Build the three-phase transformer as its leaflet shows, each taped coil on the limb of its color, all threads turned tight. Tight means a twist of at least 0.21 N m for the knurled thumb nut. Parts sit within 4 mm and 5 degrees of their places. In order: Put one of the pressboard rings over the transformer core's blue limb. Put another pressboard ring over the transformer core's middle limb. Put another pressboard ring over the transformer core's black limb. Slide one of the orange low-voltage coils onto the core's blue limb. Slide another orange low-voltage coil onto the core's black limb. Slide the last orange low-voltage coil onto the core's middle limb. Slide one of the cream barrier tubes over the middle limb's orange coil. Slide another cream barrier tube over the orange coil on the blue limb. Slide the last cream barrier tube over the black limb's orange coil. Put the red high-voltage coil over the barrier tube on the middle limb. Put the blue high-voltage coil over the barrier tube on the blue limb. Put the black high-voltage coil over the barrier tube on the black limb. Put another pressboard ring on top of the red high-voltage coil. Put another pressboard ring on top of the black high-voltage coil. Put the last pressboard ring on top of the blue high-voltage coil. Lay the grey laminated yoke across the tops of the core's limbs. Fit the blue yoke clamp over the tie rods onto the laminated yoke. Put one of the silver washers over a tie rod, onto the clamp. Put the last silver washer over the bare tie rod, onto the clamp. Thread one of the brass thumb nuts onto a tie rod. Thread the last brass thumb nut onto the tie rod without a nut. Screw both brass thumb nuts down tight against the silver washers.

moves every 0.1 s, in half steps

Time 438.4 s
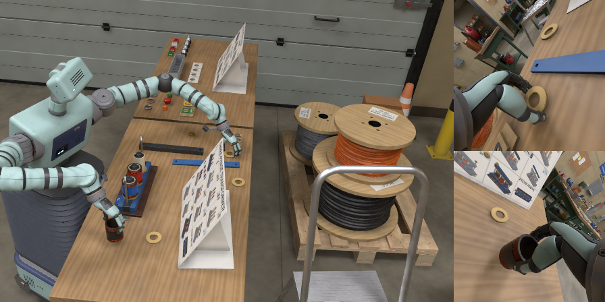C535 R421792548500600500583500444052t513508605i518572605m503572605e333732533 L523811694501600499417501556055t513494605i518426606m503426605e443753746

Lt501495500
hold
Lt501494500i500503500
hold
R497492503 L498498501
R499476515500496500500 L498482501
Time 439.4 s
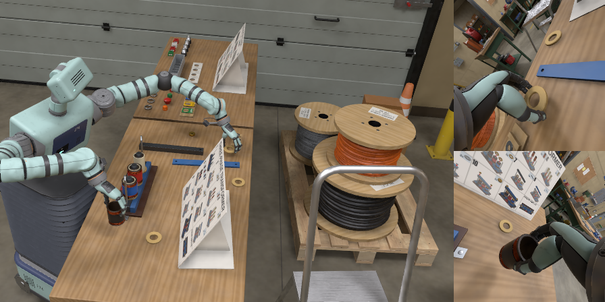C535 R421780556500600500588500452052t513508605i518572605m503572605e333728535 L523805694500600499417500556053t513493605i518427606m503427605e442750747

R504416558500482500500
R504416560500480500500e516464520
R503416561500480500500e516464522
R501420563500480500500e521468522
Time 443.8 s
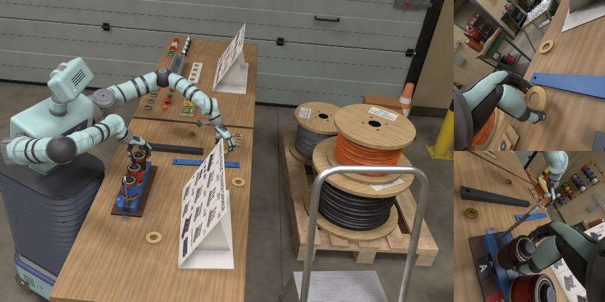C535 R428786643500600500590500544054t513507605i518573606m503572606e379725565 L515802688500600499416500554053t513493605i518427606m503428605e440747749

R501448485500504500500t500499500i500502500m500502500 L420470443500494500500e491476503
R506456468500508500500t500496500i500503500m500504500 L418470442500494500500
R514470444500514500500t500493500i500506500m500507500 L415470439501494502500
R520486425500520500500i500504500 L415472439501494502500
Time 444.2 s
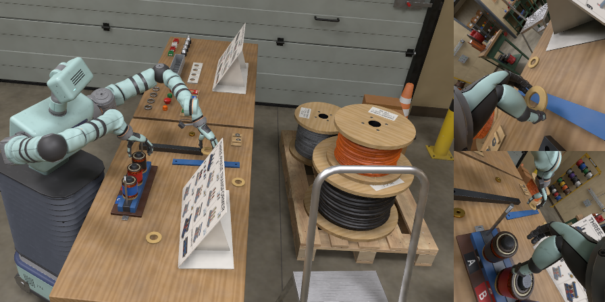C535 R431777633500600500593500536064t513502605i518578606m503578606e373722561 L495795674500600500413500549053t513493605i518427606m503428605e438743750

R523494411500524500500 L416470438501494502500t502494499i499504499m500503499
R525496402500524500500 L417468440499494503500
R526496400497526499500 L415470439498494501500
R526498401497526499500 L415470439500494500500
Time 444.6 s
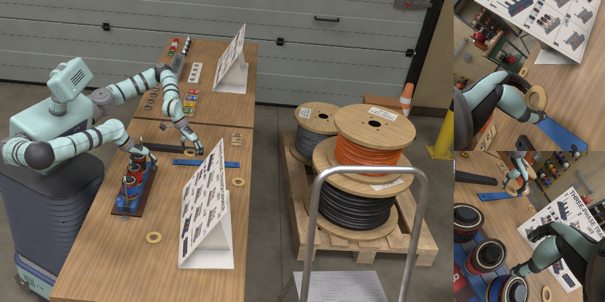C535 R437777612500600500598500517068t513499605i518579606m503580606e366723553 L477789660501600499411501545053t514493604i517427605m503428605e440741746

R526504401500526500500 L415470441501494502500t499494500
R526512401500526500500 L415470441501494502500e524474436
R525524404497524499500 L416470438501494502500
R524534407497524499500 L416470438501494502500
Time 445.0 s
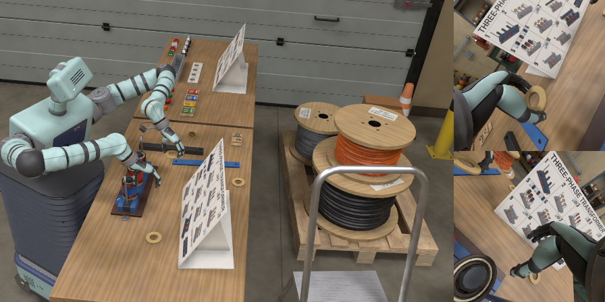C535 R444781590500600500600500498068t513499605i518579606m503580606e361727547 L459783647500600499408500540053t513493604i517427605m503429605e445735734

R525540408499524498500 L415472441500494500500
R525540410500524500500 L418470442500494500500
R524542413499524498500 L417470440501494502500
R523544415499522498500 L418474442501494502500
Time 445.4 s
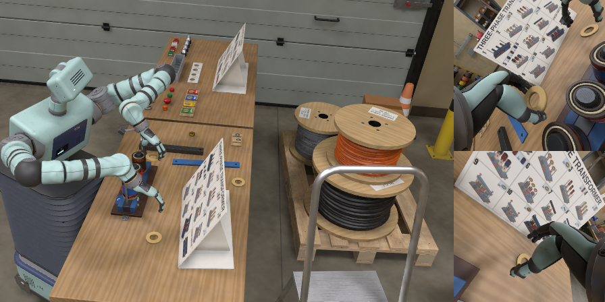C535 R450791570500600500598501480068t513499605i518579606m503580606e360733543 L441778633500600500407500536053t513493604i517427605m503429605e446726714

R520544425497520499500 L422480447500494500500
R516544437497518499500 L433488454500496500500
R512536455499512498500 L449492465500498500500
R510524473499508498500 L464496477500498500500
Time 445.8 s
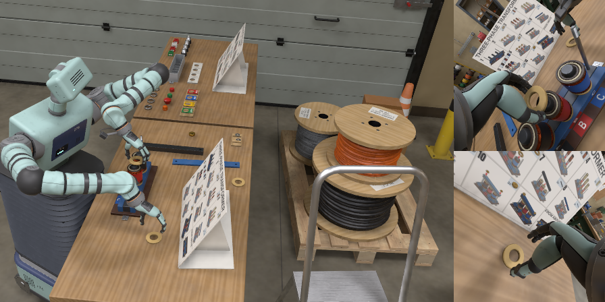C535 R453800557500600500595500469068t513499605i518579606m503580606e361739542 L428776624500600500405500533053t513493604i517427605m503429605e442717697

R504512488 L480496490t499493500m501501500
hold
L499496503498500501500
hold
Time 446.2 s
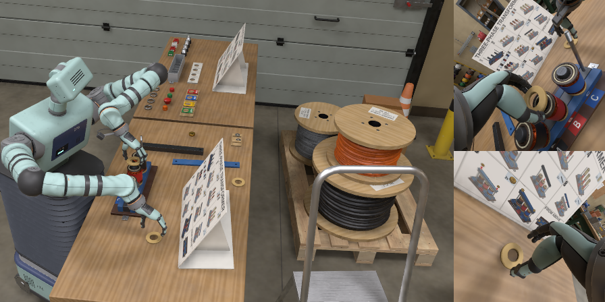C535 R454802556500600500595500468068t513499605i518579606m503580606e361741541 L426776623500600500405500532053t512493604i517427605m504428605e440716694

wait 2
R499496503 L499498503
R499496504
L501498502
hold
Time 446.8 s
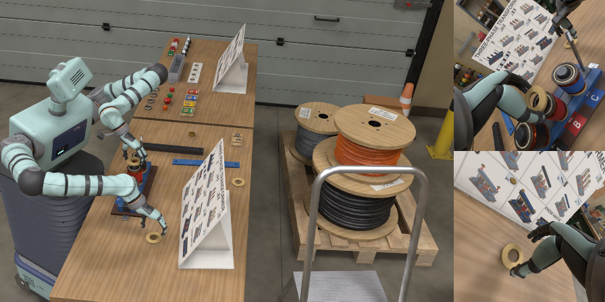C535 R454801556500600500595500468068t513499605i518579606m503580606e362741542 L427776623500600500405500532053t512493604i517427605m504428605e441716694

hold
hold
L497508503
L496518501
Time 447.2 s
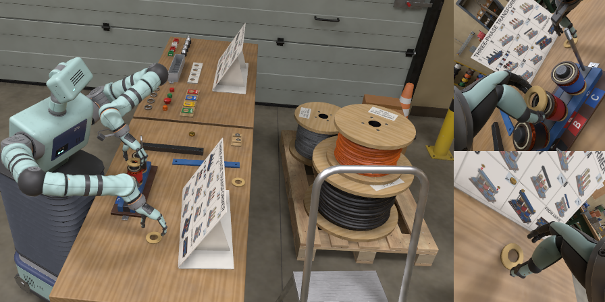C535 R454801556500600500595500468068t513499605i518579606m503580606e362741542 L426778623500600500405500532053t512493604i517427605m504428605e441716694

L496518501
L498516501
L499514503
L499512503
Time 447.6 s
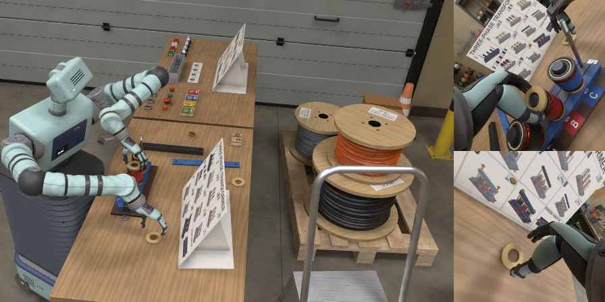C535 R454801556500600500595500468068t513499605i518579606m503580606e362741542 L426782623500600500405500532053t512493604i517427605m504428605e442718692

hold
hold
hold
R499510503
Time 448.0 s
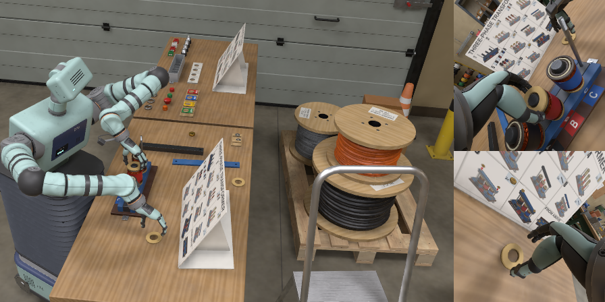C535 R454801556500600500595500468068t513499605i518579606m503580606e362741542 L426782623500600500405500532053t512493604i517427605m504428605e442719692

R499526503
R498534501499500498500
R498534501 Lt501494500i501503501m499502500
R499528503
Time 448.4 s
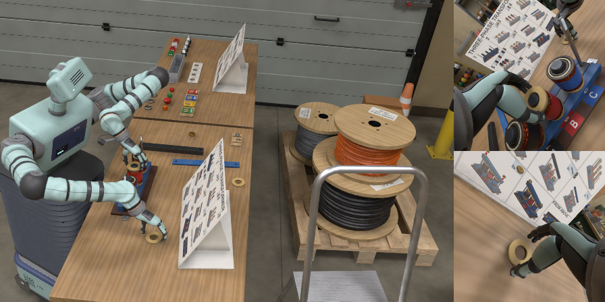C535 R454809556501600500595499468068t513499605i518579606m503580606e363744541 L426782623500600500405500532053t512493604i518427605m504428605e442719692

R499518503
R498508501
hold
hold
Rt500505500i500495500m500495500 Lt501497500i500502500m500501500
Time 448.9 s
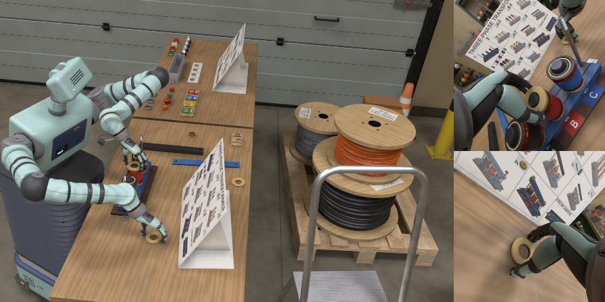C535 R454812556501600500595499468068t513499605i518579606m503580605e363746541 L426782623500600500405500532053t513493604i518428606m503428605e442719692

Rt500511500i500490500m500489500 Lt499500500i500501500m500501500
Rt500511500i500489500m500488500 Lt500501500i500499500m500499500
Rt500501500i500501500m500499500 Lt500501500i500498500m500498500
Rt500504500i499499500m500502500 Lt500502500i500497500m500497500
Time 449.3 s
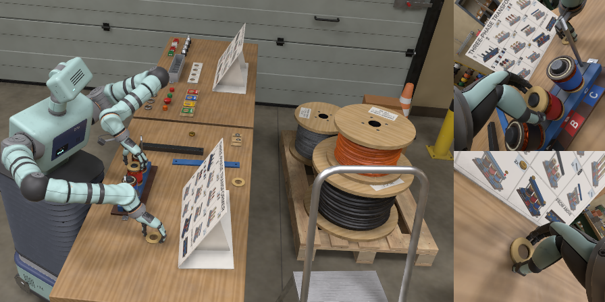C535 R454812556501600500595499468054t513505605i518572606m503571605e363746541 L426782623500600500405500532055t512495604i518427606m503427605e442719692

Rt500506500i499497500 Lt500503500i500497500m500496500
Rt500507500m500499500 Lt500506500i500494500m500494500
Ri500496500m500498500 Li500496500
Rt500507500
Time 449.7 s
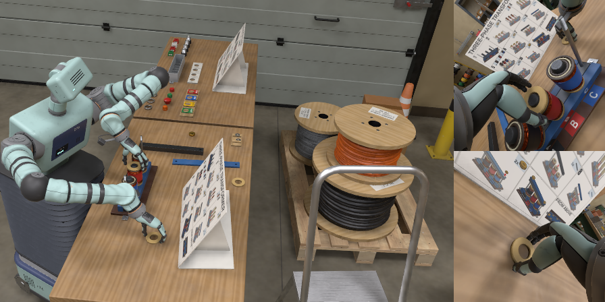C535 R454812556501600500595499468053t513507605i518572606m503573605e363746541 L426782623500600500405500532067t512500604i518421606m503421605e442719692

Ri500495500m500498500
L501484502i499500499
L506462504
L521450505500502500500
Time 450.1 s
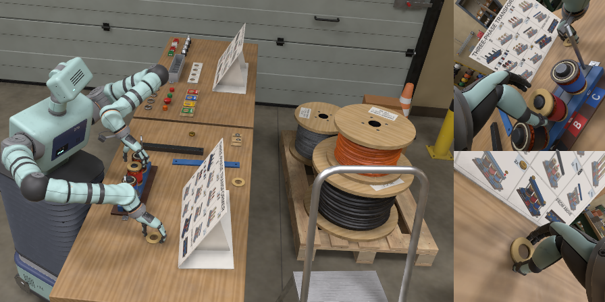C535 R454812556501600500595499468053t512507605i518572606m503572605e363746541 L427779623500600500405500532068t512501604i518421605m503421605e442717694

L543448508
L562452514500504500500
L578454517500506500500
R499486504 L589454517500506500500
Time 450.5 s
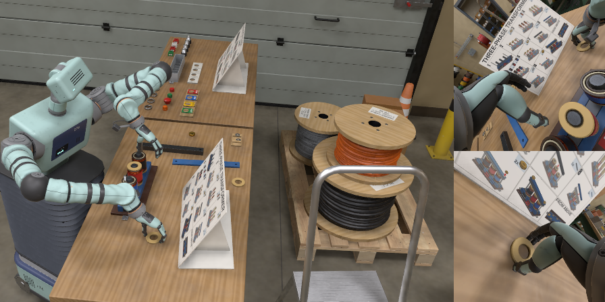C535 R454811556501600500595499468053t512507605i518572606m503572605e363746541 L443767626499600500407499536068t512501604i517421605m503421605e444719705

R496464508 L591456518499508498500e517536543
R493444517 L590456519499508498500
R489430536500498500500 L587456518499506498500
R483428553500496500500 L587456518499506498500
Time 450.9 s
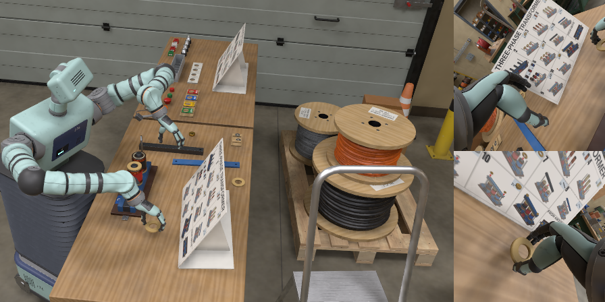C535 R452799561501600500595499469053t512507605i518572606m503572605e362740542 L464758630499600500409499541068t512501604i517421605m503421605e446725713

R477436568501494502500 L590456519499506498500
R477442578501492502500 L589456517499506498500
R475448585501492502500 L591458516499506498500
R473452586501492502500 L591458516499506498500
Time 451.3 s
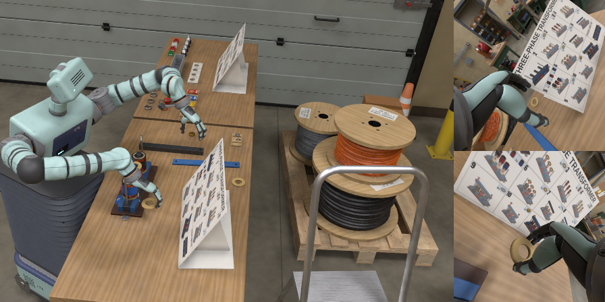C535 R447787579500600500597499474053t512507605i518572606m503572605e361731545 L485748634499600500411499546068t512501604i517421605m503421605e447728714

R473454586501492502500 L588458515499506498500
R472456589500492500500 L588466515499506498500
R473460590500492500500 L588480515499506498500
R473468592501492502500 L581498513501506496500
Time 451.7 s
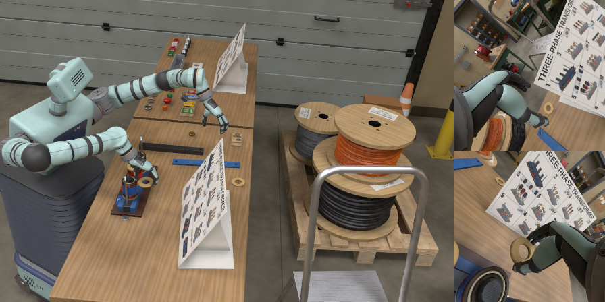C535 R441778598500600499598499480053t512507605i518572606m503572605e364724551 L505743638498600500413499550068t512501604i517421605m503421605e449729707

R472478593501492502500 L565520511501504496500
R470486596500492500500 L550544508499504498500
R470488596502492499500 L538568506
R470492596503492501500 L534584505
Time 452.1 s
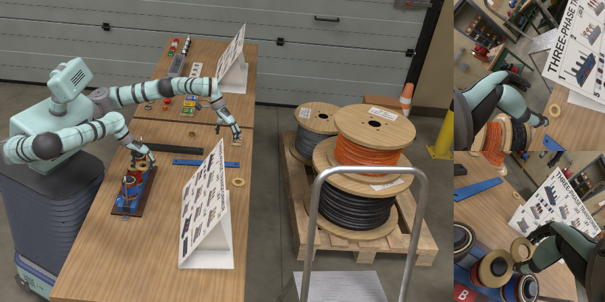C535 R436776617500600499599500485053t512507605i518572606m503572605e370719560 L516753640499600500415499552068t512501604i517421605m503421605e451736704

R470494596500490500500 L529592504499502498500
R472498589500492500500 L529594504499504498500
R474496577502494499500 L529592504
R478496563502494499500 L527592505499502498500e509544490
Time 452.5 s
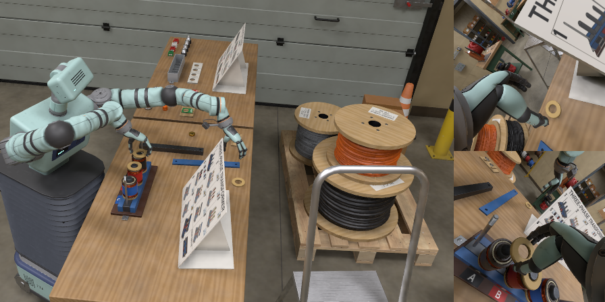C535 R430776638500600499600500491053t512507605i518572606m503572605e376715572 L524777641499600500416500554068t512501604i517421605m503421605e454747705

R483498547 L527592503
R489498527501496502500 L527586503500502500500
L523578505500502500500
R496496499502500499500 L518562504
